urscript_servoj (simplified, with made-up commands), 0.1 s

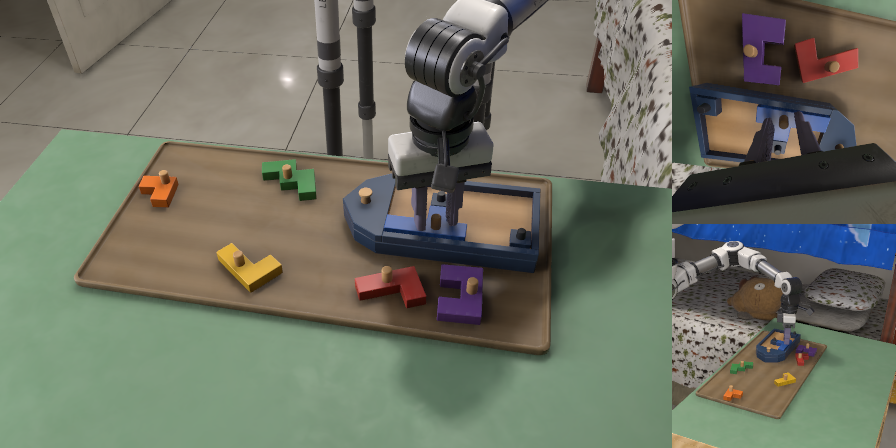R joints -71 107 95 102 75 82 -55, 719 171 64, 1 0 -100, 43 -90 0, 30. Torso joints 527. Camera 1328 254 654, -67 -24 -70, -28 96 -6
servoj([-1.2334, 1.8614, 1.6560, 1.7731, 1.3079, 1.4247, -0.9580])
rq_move(186)
set_torso([0.527])

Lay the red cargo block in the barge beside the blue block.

servoj([-1.2245, 1.8786, 1.6367, 1.7544, 1.2856, 1.4451, -0.9520])
